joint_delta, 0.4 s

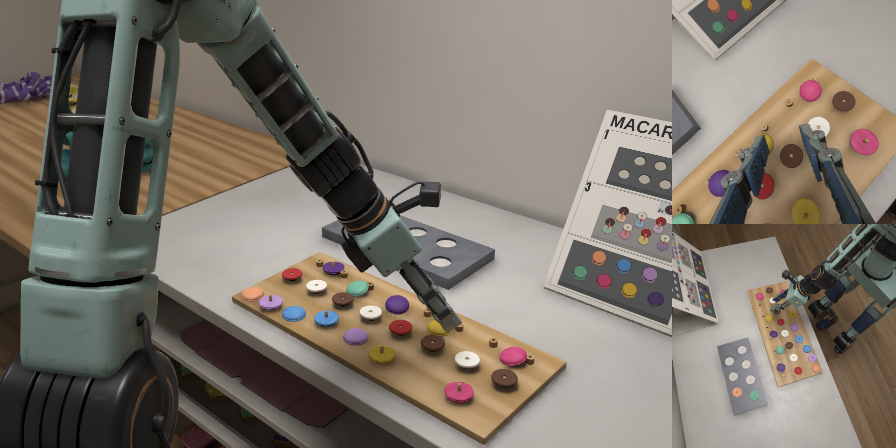R joints -15 21 -16 122 -54 23 -82, 533 -100 883, 38 -39 -84, -74 -68 -2, 43. Torso joints 275. Camera -259 -383 1421, 78 43 -44, 47 -88 -3

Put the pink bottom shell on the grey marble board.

R494449433601442498603500
